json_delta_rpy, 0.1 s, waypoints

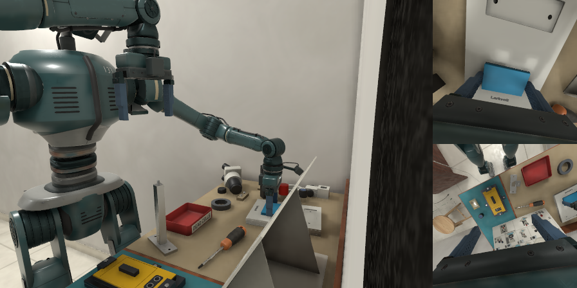R 352 13 384, 0 0 -100, 0 100 0, 110. L 453 433 37, 0 1 -100, 28 -96 -1, 89. Base. Camera 829 -347 418, -61 77 -18, 79 62 -2

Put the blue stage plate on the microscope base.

{"right": {"position": {"x": -0.1, "y": 0.0, "z": -1.0}}, "left": {"position": {"x": -0.3, "y": 0.2, "z": -1.6}, "rotation": {"roll": -0.4, "pitch": -0.1, "yaw": -0.2}, "grip": 0.72}, "base": {"forward": -0.3, "left": -0.3, "turn_left": 0.0}}
